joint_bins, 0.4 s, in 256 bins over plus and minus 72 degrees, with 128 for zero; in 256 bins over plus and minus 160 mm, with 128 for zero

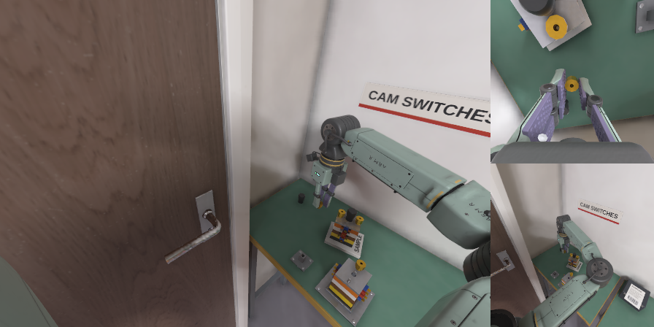R joints 36 103 -84 91 -78 96 -3, 757 102 98, 1 0 -100, -86 51 -1, 18. Torso joints 618. Base. Camera 230 48 548, 70 46 -55, 54 -84 0

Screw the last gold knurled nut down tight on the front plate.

136 128 138 138 131 135 76 27 128 128 128 128
